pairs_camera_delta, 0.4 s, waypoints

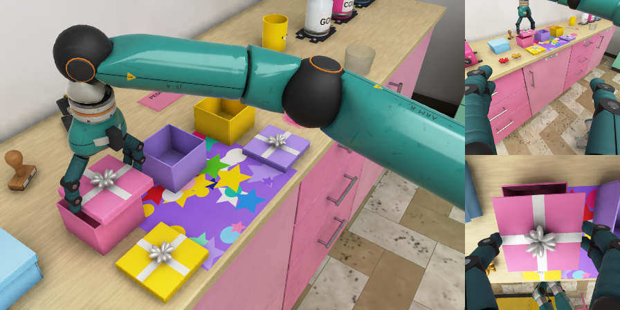R -206 43 678, -10 71 70, 58 -53 62, 103, tips 0 -62 146, 12 57 147, -12 57 147. L 74 348 148, -24 -40 88, 97 -10 22, 126, tips 0 75 145, 12 -74 147, -12 -74 147. Camera 584, 0 -76 -65

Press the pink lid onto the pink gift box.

R: position x=-12 y=-1 z=+5 rotation rx=+0.0 ry=+0.4 rz=+0.4 grip=-15 thumb thumb_x=+0 thumb_y=+19 thumb_z=+2 index index_x=+0 index_y=-15 index_z=+1 middle middle_x=+0 middle_y=-15 middle_z=+1 | L: position x=+0 y=+0 z=+0
